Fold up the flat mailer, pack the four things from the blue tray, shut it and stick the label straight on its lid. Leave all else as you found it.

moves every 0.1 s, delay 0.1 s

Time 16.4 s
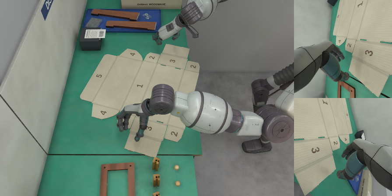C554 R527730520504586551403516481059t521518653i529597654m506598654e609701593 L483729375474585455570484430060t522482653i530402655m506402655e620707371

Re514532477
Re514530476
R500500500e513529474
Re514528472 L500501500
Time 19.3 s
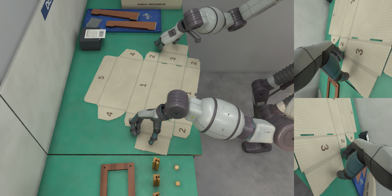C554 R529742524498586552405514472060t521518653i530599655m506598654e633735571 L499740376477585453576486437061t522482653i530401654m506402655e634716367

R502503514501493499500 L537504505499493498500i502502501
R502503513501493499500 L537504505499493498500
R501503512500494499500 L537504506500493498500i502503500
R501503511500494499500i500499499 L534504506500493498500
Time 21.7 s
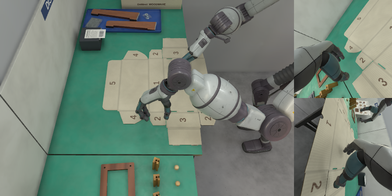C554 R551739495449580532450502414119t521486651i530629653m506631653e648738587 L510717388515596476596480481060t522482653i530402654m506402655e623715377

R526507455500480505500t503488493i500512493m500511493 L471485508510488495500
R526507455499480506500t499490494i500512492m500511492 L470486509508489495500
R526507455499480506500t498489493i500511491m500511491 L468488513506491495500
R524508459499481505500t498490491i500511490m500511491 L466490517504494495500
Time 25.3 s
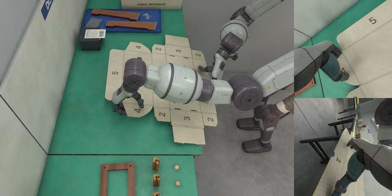C554 R567748456429571499498497400119t522455630i530659631m506660632e649741582 L484730406538593501593462502060t522482653i530402654m506402655e597698402

R487490490 L501497500
R475493495
R467496499 L499499500
R464497500 L500499500i500501500
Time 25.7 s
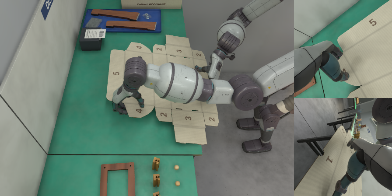C554 R560744452429571500498497400119t522455630i530659631m506660632e643739577 L484729406538593501593462501060t522482653i530402654m506402655e597697402

R475504500 L501498500
R490512500 L501498500
R499516500 L501497500
R500517501 L502495500
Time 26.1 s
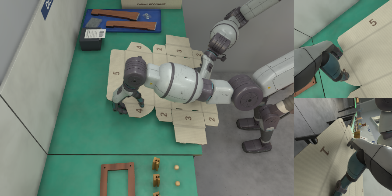C554 R551747452430571499498497400119t521455630i530659631m506660632e637737575 L484729406538593501593462501060t522482653i530402655m506402655e597697402

R500513501i501500500 L509484500500500502500
L519471500500501505500
Rt506500501i505499501 L525464499501502506500
Rt507500501i506499501 L529465498502503505500
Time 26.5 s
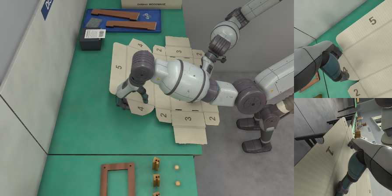C554 R552749452429571500498497400119t517455629i526661629m506660632e639738575 L490719407532595500595468501062t522482653i529398654m506402655e600701399

L531469499502506503500i501506501
Rt508501501i507498503 L531474498503510502500i501507501
Rt509501501i507497503 L529480497504515501500i501509500
Rt509501501 L526485496505518501500i501508500
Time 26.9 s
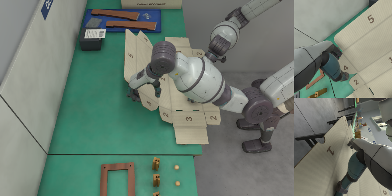C554 R552749452429571499498497400119t518455629i528661629m506660632e639738575 L503705406525597500596476490061t522482653i529399655m506402655e607707393

Rt509501501i507496503 L522489494506521501500i501507500
Rt509501501 L520491493506522501500i501506500e510495473
L517494493506523500500i501506499e511487462
Rt509502501 L514497493505523500500e510483461
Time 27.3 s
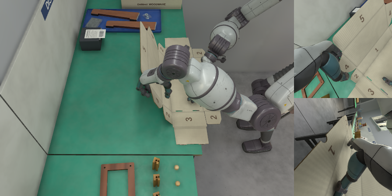C554 R552749452430571499498497400119t520455629i529661629m506660632e638737575 L511700404521598500591480463060t522482653i530401655m506402655e612708384

Ri506495504 L510500494505523499500e508481466
Rt509502501 L507501494505523499500e505477470
L503502494506523499500e502475474
Rt509502501 L501505494506522499500i500503500e497478483
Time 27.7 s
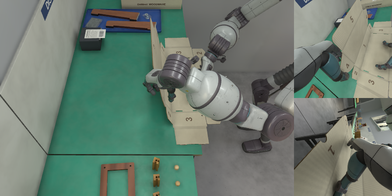C554 R552749452430571499498497400119t521455630i530661629m506660632e638737575 L517699401520598500570486430059t522482653i531404654m506402655e616700370

Ri505494504 L499507495506522499500e494480489
L497508497506522499500i499502500e491481495
Ri505494505 L496509498507522499500i499501500e489480498
Ri505493505 L495510498507522499500e488477498
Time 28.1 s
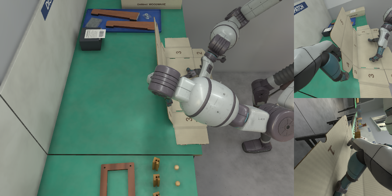C554 R552749452430571499498497400119t521455630i530661629m506660632e638737575 L517701400520598502542493410058t522482653i530405654m506402655e615691364

L494512499507521499500i500499500e485478503
Rt509503501 L493513500507521499500e482480509
R499510501i505493505 L492513502508522499500i501499500e480478513
L493513502507521499500i501499500e479476514
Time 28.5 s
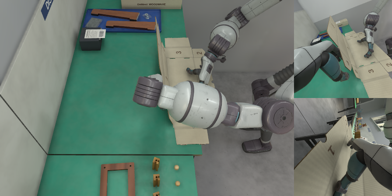C554 R552749452430571499499497400119t521455630i530661630m506660632e638737576 L515705400523597506510503401059t522482653i529404654m506402655e608682365

Ri505492505 L495509501504513500500i501499500e486484510
Rt509503501 L497504500e494494503
Li501499500
hold
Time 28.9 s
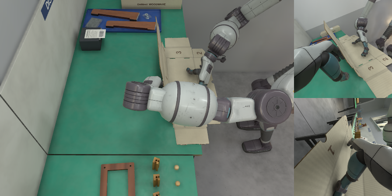C554 R552749452430571499499497400119t521455630i530661630m506660632e638737575 L513708401524597508495509401060t522482653i530403654m506402655e602675370

Ri505491506 L500503500500500500500t500498500i500501500m500502500
R499513501502501501500 L505515509504496500500t500495500i500505500m500505500
R499516501504501501500 L511529519508492499500t500492500i500508500m500508500
R499516501504501500500 L515538524509490499500t500489500i500510500m500510500
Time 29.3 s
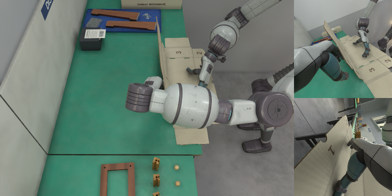C554 R552749452429571499499498400119t522455630i529661629m506660632e638737575 L514710403524597511497512401056t522480653i530404654m506404655e604678369

Ri507490507 L516538526510489499500t500489500i500511500m500511500
R498515501t509502501i509489508 L516538526510489499500t500499500i500501500m500501500
L516536524510490499500t500491498i500505499m500504499
Ri510489508 L519525517507493501500t501480495i500511497m500507498
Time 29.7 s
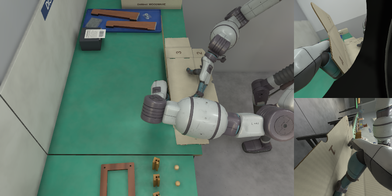C554 R552749452429571499499499400119t521456630i527661629m506660632e638737576 L521726416522593530514527405035t522470653i529416654m506414655e616695365

Ri511489508 L522514509503497503500t502472492i500517496m500511497e531517482
Ri511488508 L523507504499499504500m500509498
Ri511488508 L523508501496500504500t502491497i500509498
Ri512488508 L522508500493501504500t498520507i501489504m500494503
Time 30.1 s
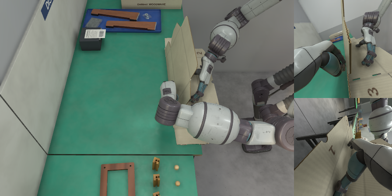C554 R552749452429571499499498400119t521455630i527661629m506660632e638737575 L529731420517593533518530406000t523446647i529428651m506424652e628703359

Ri512487508 L520509501490502504500i501487504m500493503
L512507501493502502500t498518505i501485504
Ri512487509 Lt501515503i500496500
Rt510502501i512487509 Lt503514503i500502500
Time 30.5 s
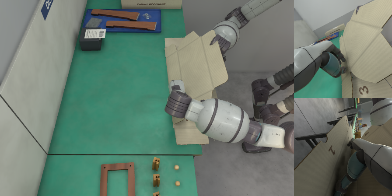C554 R552749452429571499499498400119t521455630i528661629m506660632e638737575 L537733421512597522514520403021t519457651i530414656m506418655e635703353

R498502499500500500500i513486509 L498502499500500500500t504515503i500504499
Lt505514503
Lt504512502
Ri507490506
